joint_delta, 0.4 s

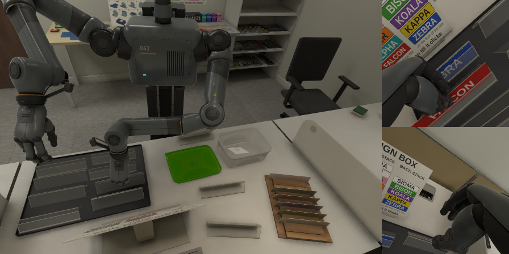R joints 17 128 -29 140 71 -31 64, 482 -325 328, 0 1 -100, 100 0 0, 40, tips 17 18 124, 26 74 124, 6 75 125, -13 40 66. L joints 54 5 -83 87 38 -84 103, 403 -183 65, -37 -10 -92, -92 -11 38, 0, tips 17 -41 123, 24 -55 124, 6 -53 124, -13 -52 120. Torso joints 699. Base. Camera 903 29 814, -73 10 -68, 7 100 7

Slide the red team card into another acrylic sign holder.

R500500500500500500500499t500499500i500500500m500499500r500500500 L500500501502500497501500t501500500i500501500m500501500r500501499 B500500500
